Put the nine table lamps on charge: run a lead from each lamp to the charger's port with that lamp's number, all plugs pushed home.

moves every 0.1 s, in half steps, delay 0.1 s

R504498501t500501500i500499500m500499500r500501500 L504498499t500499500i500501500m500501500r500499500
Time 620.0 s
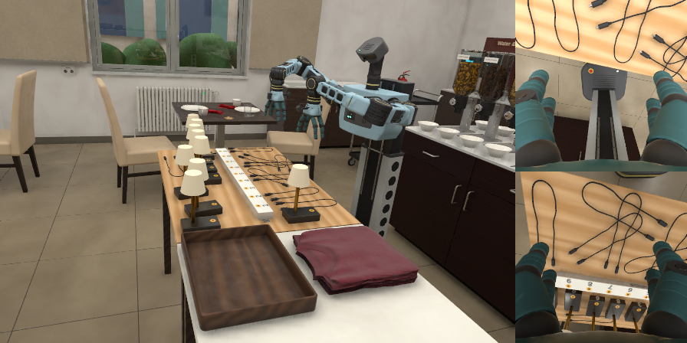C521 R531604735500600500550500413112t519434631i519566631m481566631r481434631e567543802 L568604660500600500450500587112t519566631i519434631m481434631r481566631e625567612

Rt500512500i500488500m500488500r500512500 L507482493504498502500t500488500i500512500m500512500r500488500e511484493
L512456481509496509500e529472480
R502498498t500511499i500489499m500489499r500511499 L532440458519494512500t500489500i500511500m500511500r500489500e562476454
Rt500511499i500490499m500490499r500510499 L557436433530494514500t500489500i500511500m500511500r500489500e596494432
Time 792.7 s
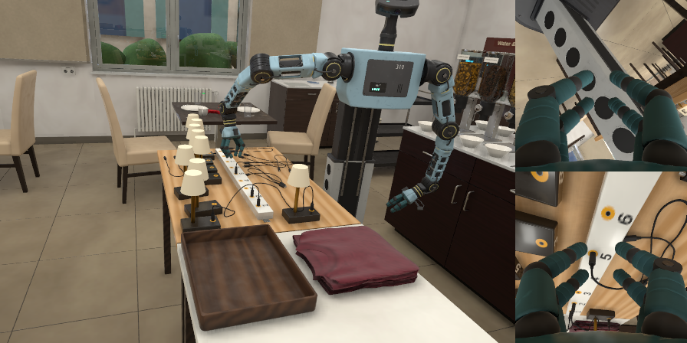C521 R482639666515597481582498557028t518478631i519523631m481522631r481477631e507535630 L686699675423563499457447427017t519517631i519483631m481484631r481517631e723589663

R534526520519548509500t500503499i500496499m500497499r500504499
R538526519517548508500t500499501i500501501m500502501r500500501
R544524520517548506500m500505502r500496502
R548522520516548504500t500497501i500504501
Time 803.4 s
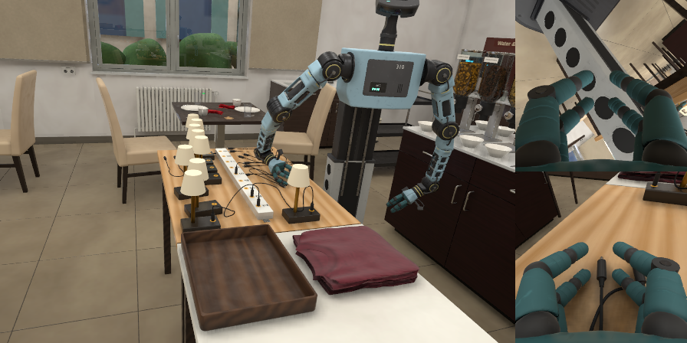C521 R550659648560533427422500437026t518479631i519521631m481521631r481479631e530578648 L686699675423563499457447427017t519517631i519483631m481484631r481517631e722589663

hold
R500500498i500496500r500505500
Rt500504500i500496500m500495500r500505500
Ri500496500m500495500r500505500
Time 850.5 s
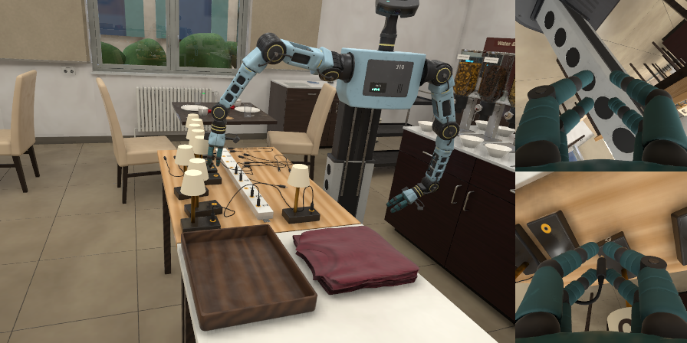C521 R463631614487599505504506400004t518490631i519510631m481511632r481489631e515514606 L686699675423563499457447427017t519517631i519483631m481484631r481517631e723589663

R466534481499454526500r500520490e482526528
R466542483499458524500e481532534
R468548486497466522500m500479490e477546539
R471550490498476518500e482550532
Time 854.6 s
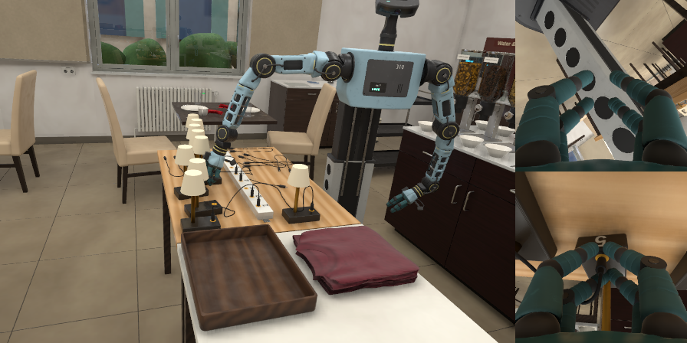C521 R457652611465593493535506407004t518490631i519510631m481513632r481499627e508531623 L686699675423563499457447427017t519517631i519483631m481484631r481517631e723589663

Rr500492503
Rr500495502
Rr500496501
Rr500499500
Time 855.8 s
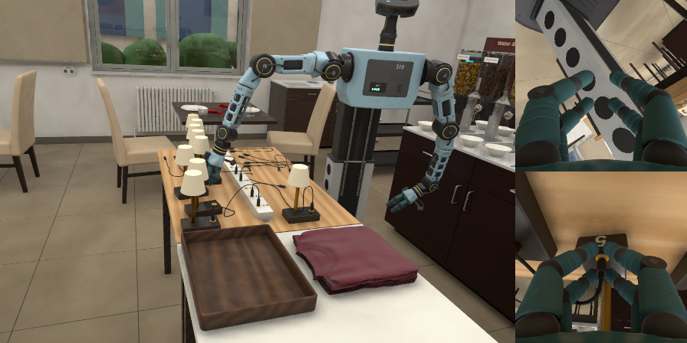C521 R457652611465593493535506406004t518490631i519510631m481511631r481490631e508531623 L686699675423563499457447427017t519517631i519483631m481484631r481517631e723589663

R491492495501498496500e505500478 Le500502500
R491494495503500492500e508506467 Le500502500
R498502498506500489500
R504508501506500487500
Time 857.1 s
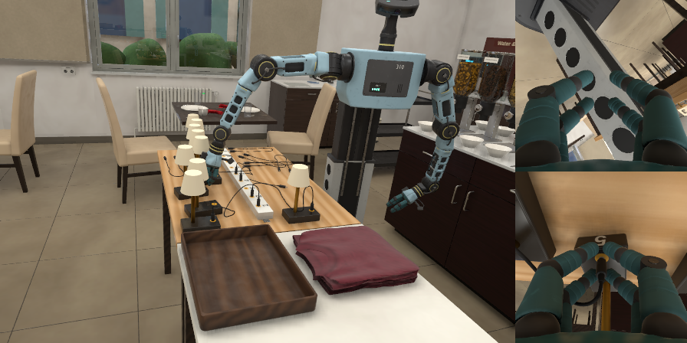C521 R456652611471596495536506407004t518490631i519510631m481511631r481490631e509532618 L686699675423563499457447427017t519517631i519483631m481484631r481517631e723589663

R504500502
hold
hold
R502498500
hold
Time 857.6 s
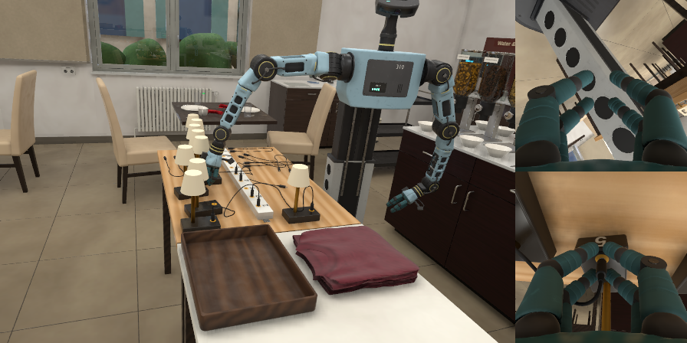C521 R456652611471596495536506407004t518490631i519510631m481511631r481490631e509533618 L686699675423563499457447427017t519517631i519483631m481484631r481517631e723589663

hold
Rr500500499
hold
R500500500
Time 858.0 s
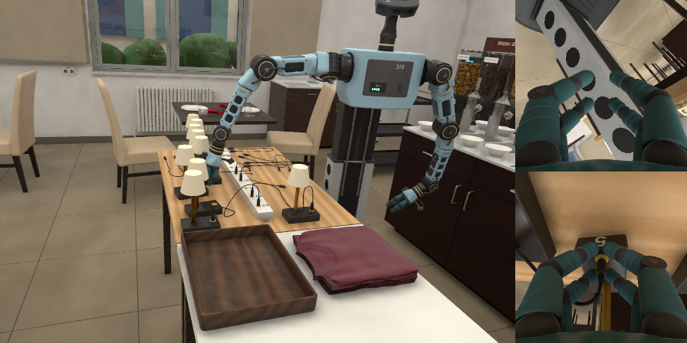C521 R456652611471596495536506407004t518490631i519510631m481511631r481490631e509532618 L686699675423563499457447427017t519517631i519483631m481484631r481517631e723589663

R498500500500500502500
R496502499499500504500
R496502499497500506500
hold
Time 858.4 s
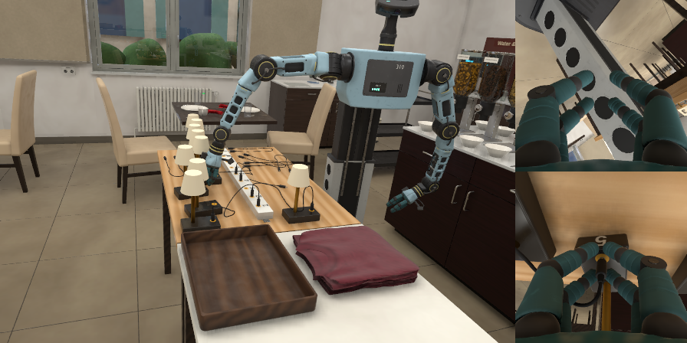C521 R455652611470595495536506407004t518490631i519510631m481511631r481490631e509533619 L686699675423563499457447427017t519517631i519483631m481484631r481517631e723589663

R498500500498500504500r500500501
R498500500
hold
hold
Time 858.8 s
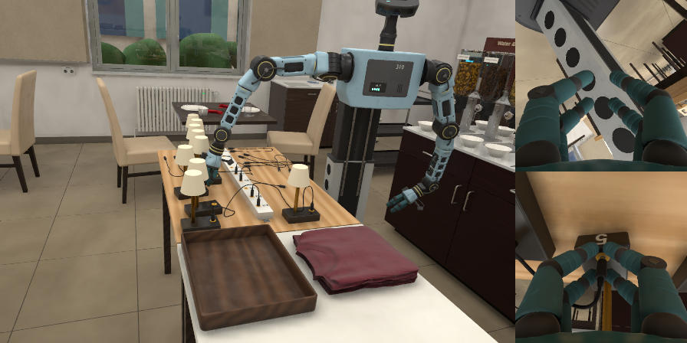C521 R455652611469595494536506407004t518490631i519510631m481511631r481490631e509533620 L686699675423563499457447427017t519517631i519483631m481484631r481517631e723589663

hold
hold
hold
hold
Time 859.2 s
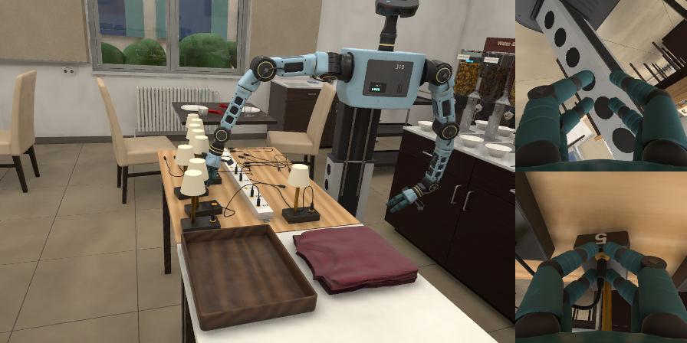C521 R455652610468595494536506407004t518490631i519510631m481511631r481490631e509533620 L686699675423563499457447427017t519517631i519483631m481484631r481517631e723589663

R506492499498502502500
R510486501494506501500
R514480500492508501500
R516476504492510499500
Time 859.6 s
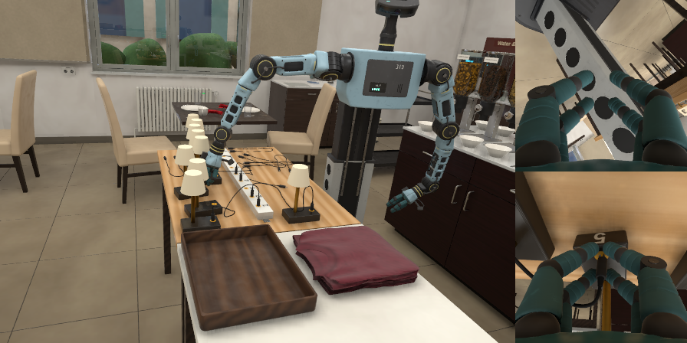C521 R455651610468594493534504406004t518490631i519510631m481511631r481490632e509532620 L686699675423563499457447427017t519517631i519483631m481484631r481517631e723589663

R523476509492514499500
R535476513495526495500
R545474514499534494500
R549476512501540492500
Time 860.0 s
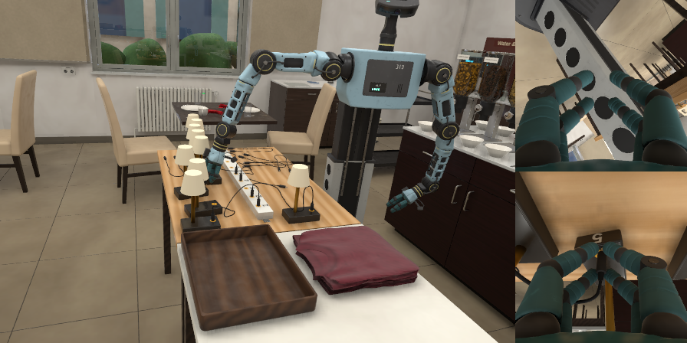C521 R460647611469595493523500403004t518490631i519510631m481511631r481490632e508526622 L686699675423563499457447427017t519517631i519483631m481484631r481517631e723589663

R549480508501542490500
R546486504501538490500
R540490501501532490500
R530494502501526490500
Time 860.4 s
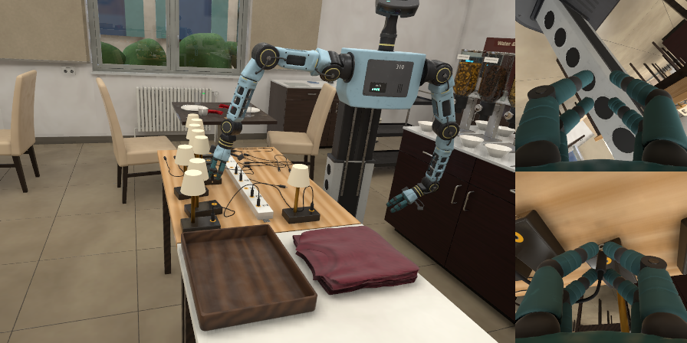C521 R466645612472596500502500400004t518490631i519510631m481511631r481490632e510521614 L686699675423563499457447427017t519517631i519483631m481484631r481517631e723589663

R522496501501520492500
R516498502
hold
hold
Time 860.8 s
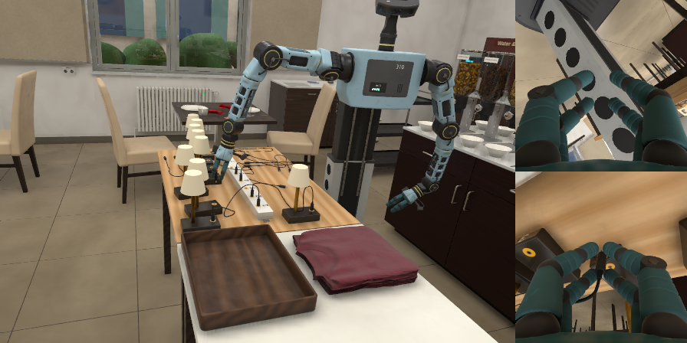C521 R469645612476597502493501400004t518490631i519510631m481511631r481490632e512521609 L686699675423563499457447427017t519517631i519483631m481484631r481517631e723589663

hold
hold
hold
Re503500494 L502504500e500504500
R502496500 L502510500e500510500
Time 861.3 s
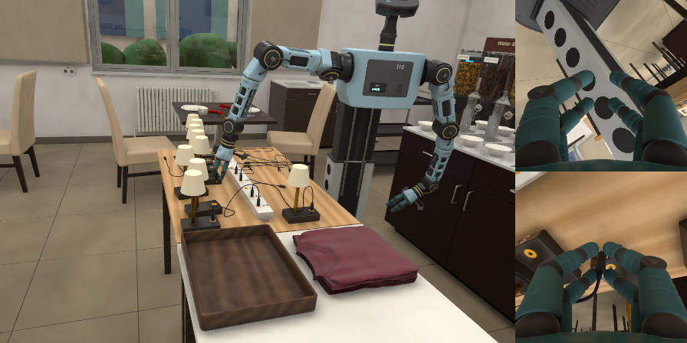C521 R469644612476597502493501400004t518490631i519510631m481511631r481490632e512521609 L686699675423563499457447427017t519517631i519483631m481484631r481517631e723589663

Re505500493 L500516500e500516500
Re507502493 L500522500e502522500
Re509504491 L500530500e502528500
Re511504489 L502536500e502536500
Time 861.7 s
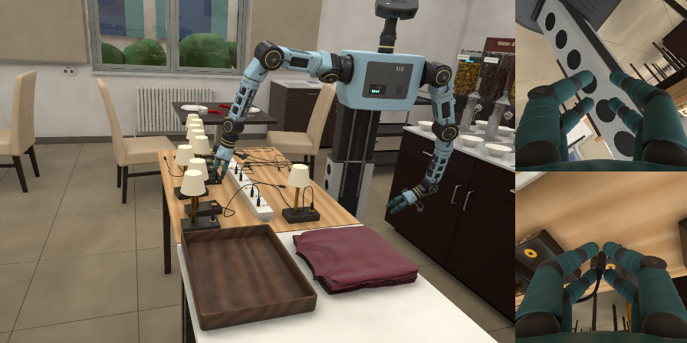C521 R469644612476597502493500400004t518490631i519510631m481511631r481490632e513521608 L686702675423563499457447427017t519517631i519483631m481484631r481517631e723592663

Re514506488 L502542500e502540500
Re516508486 L502546502e502546500
Re518510482 L502550502e502550500
Re523512481 L502554502e500554500
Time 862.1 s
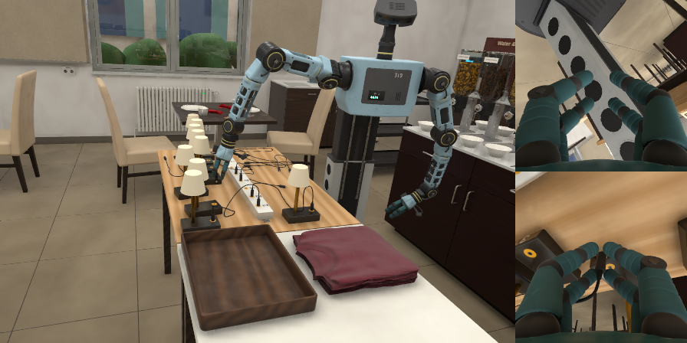C521 R469644612476597502493500400004t518490631i519510631m481511631r481490632e515522606 L686709675423563499457447427017t519517631i519483631m481484631r481517631e723599663

Re525514479 L502556500e500556500
Re527516477 L502560500e496558499
Re529518478 L500560500e496560499
Re529520478 L500562500e492562499
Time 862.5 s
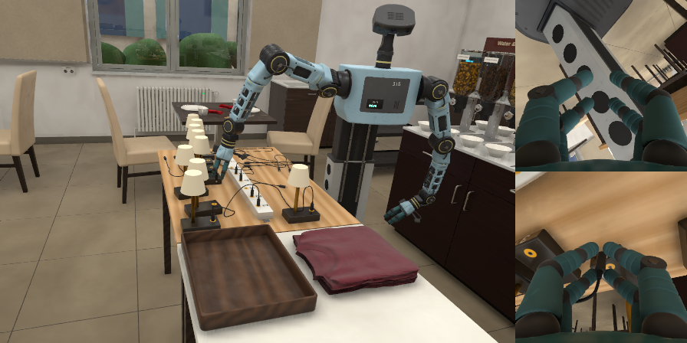C521 R469644612476597502493500400004t518490631i519510631m481511631r481490632e518523604 L686717675423563499458447427017t519517631i519483631m481484631r481517631e722606663

Re531522478 L500560500e494560499
Re531524480 L502560500e496558499
Re531524480 L502556500e504556501
Re531526480 L502554500e510552501
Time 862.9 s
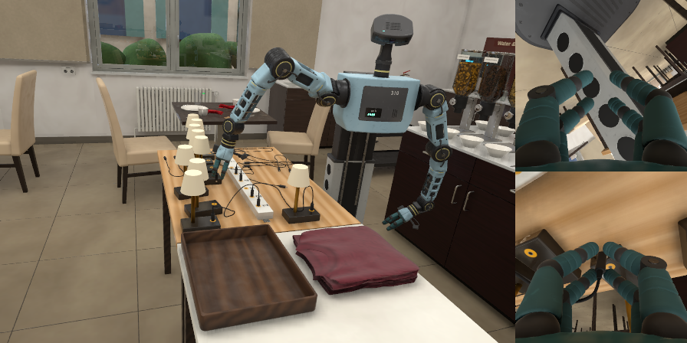C521 R469644612476597502493500400004t518490631i519510631m481511631r481490632e524527600 L686728675422563499458447427017t519517631i519483631m481484631r481517631e721618662

Re531526482 L502550500e512548502
Re526526483 L500546500e508544501
Re522522487 L500540502e504538501
Re517520490 L500532502e502532500
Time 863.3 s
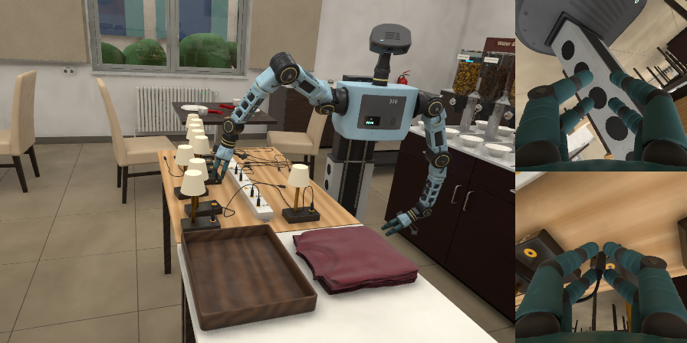C521 R469644612476597502493500400004t518490631i519510631m481511631r481490632e529531597 L686735675423563499457447427017t519517631i519483631m481484631r481517631e723625663

R500502502e513516492 L502526502e500526500
Re511514495 L502520500e500520500
L502514500e498514500
hold
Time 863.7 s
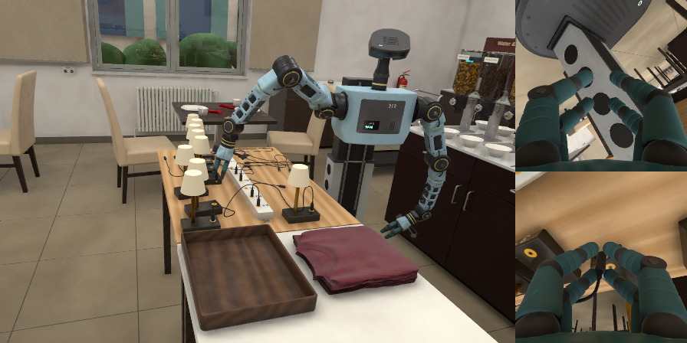C521 R469644612476597502493501400004t518490631i519510631m481511631r481490632e530533596 L686738675423563499457447427017t519517631i519483631m481484631r481517631e723628663

R502500500
hold
hold
R502494496499508496500
R505488491497518492500
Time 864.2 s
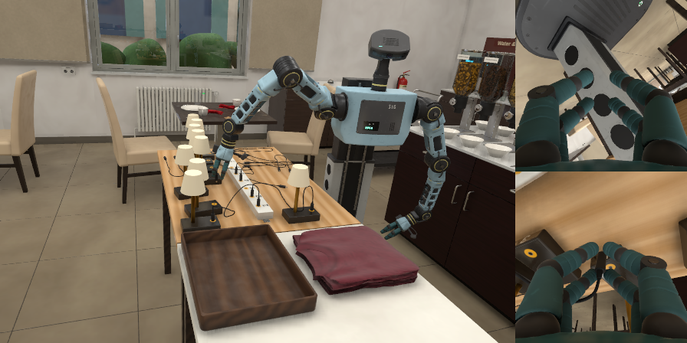C521 R469644612476597502493501400004t518490631i519510631m481511631r481490632e531533596 L686739675423563499457447427017t519517631i519483631m481484631r481517631e723629663

R508480483496528483500
R509476479495534477500e511516475
R507474481494536469500e500518486
R504474482492536467500e488520498 L500500500
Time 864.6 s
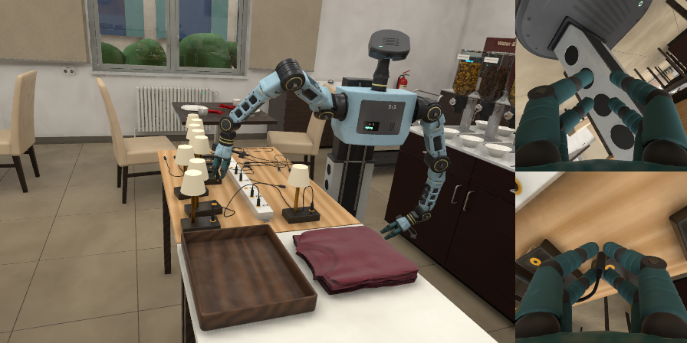C521 R471641609487599503476499403004t518490631i519510631m481511631r481490632e533536592 L686739675423563499457447427017t519517631i519483631m481484631r481517631e723629663

R504476484489536462500
R504478486487534462500
R503480490483532461500
R505484495481532463500
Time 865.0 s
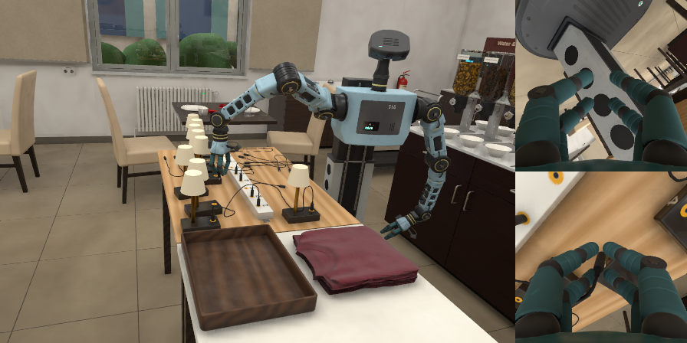C521 R471638607505600498460500408004t518490631i519510631m481511631r481490632e530539593 L686739675423563499457447427017t519517631i519483631m481484631r481517631e723629663

R506488501479532463500
R507492505478532465500
R509494509476532467500
R510498513476534469500
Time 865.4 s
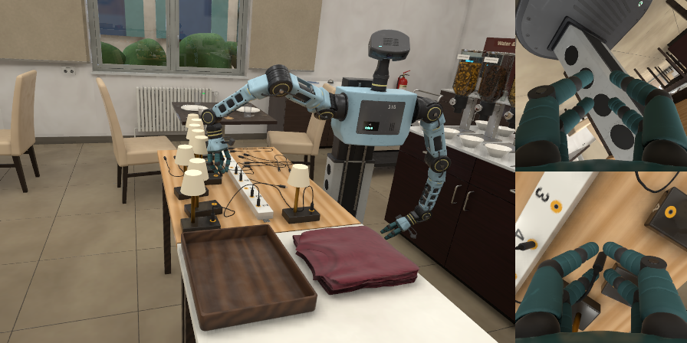C521 R473636606525595482442500418004t518490631i519510631m481511631r481490632e522543601 L686739675423563499457447427017t519517631i519483631m481484631r481517631e723629663

R512500516474536470500
R512500518473536472500
R512500520473536474500
R510500517473538476500
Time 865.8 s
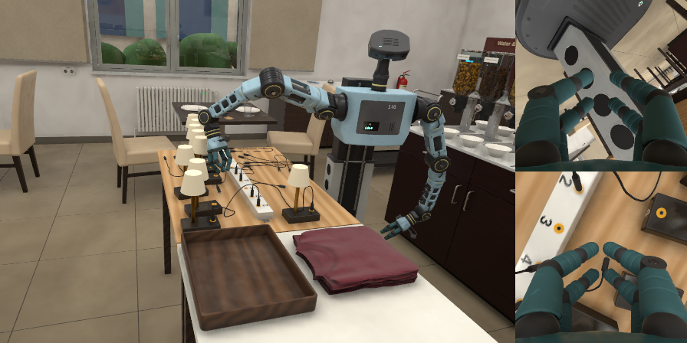C521 R474636608534587463427499431004t518490631i519510631m481511631r481490632e516546608 L686739675423563499457447427017t519517631i519483631m481484631r481517631e723629663

R510500517471538476500
R508500515471538478500
R506502515468538480500
R506502515468538482500
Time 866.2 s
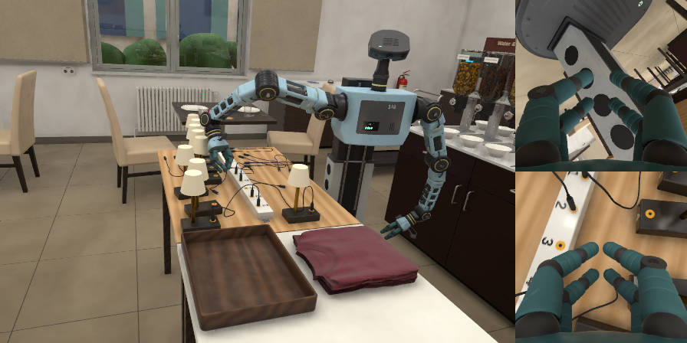C521 R475636610534575443415499448004t518490631i519510631m481511631r481490632e513550614 L686739675423563499457447427017t519517631i519483631m481484631r481517631e723629663

R506504515468538484500
R504506515466536483500
R504512515464534485500
R502516514461534487500
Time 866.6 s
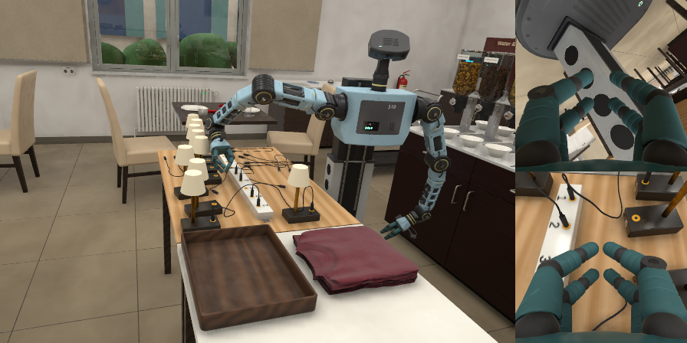C521 R476636612527560425406500466004t518490631i519510631m481511631r481490632e510555620 L686739675423563499457447427017t519517631i519483631m481484631r481517631e723629663

R502528514459530489500
R500542514457526488500
R496566514461516491500
R492584513465508491500
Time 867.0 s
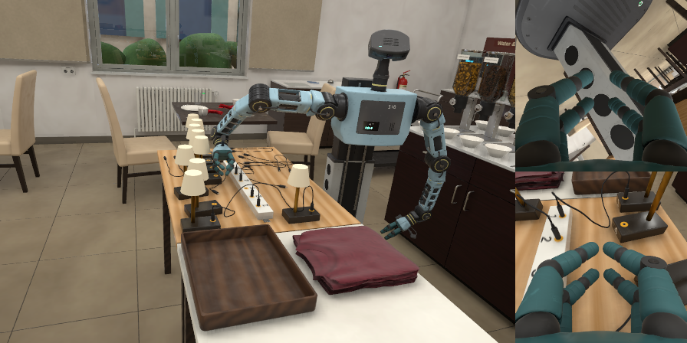C521 R475642614518540410402500480004t518490631i519510631m481511631r481490632e507568627 L686739675423563499457447427017t519517631i519483631m481484631r481517631e723629663

R493588509474498495500
R496578501484494498500
R501560478492494501500
R506542454
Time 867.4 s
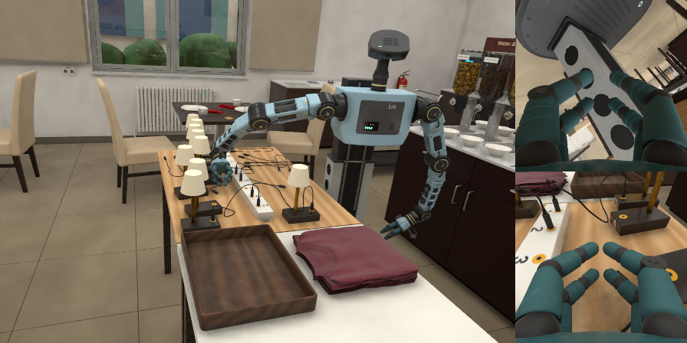C521 R474654615521529407402500478004t518490631i519510631m481511631r481490632e509587635 L686739675423563499457447427017t519517631i519483631m481484631r481517631e723629663

R507528442
R509518447t500494500i500506500m500505500r500494500
R507510465t500489500i500511500m500510500r500489500
Rm500510500
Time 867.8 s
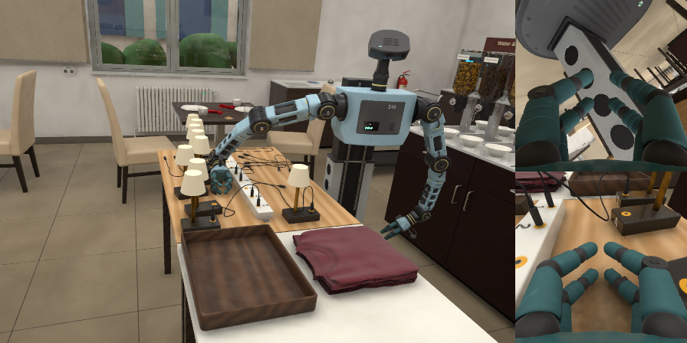C521 R475658606521528406403500478013t518485631i519514631m481514631r481485632e510587633 L686739675423563499457447427017t519517631i519483631m481484631r481517631e723629663

Rm500509500
Rm500505500
hold
R500498498500502500500m500500499
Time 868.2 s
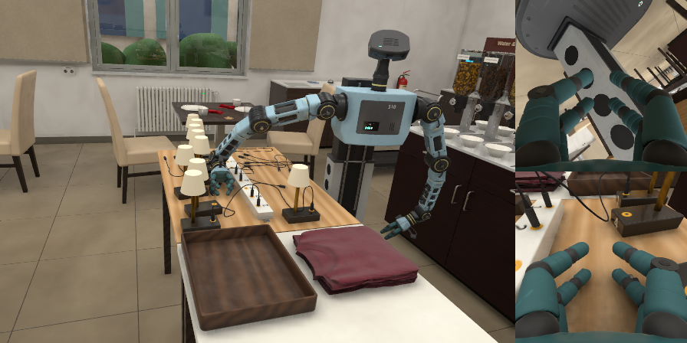C521 R475658606521528407403500478025t518479631i519521631m481522631r481479632e510587633 L686739675423563499457447427017t519517631i519483631m481484631r481517631e723629663

R502498498502506500500m500499500
R504498499506512501500
R506496499508516501500
R506496499508516501500
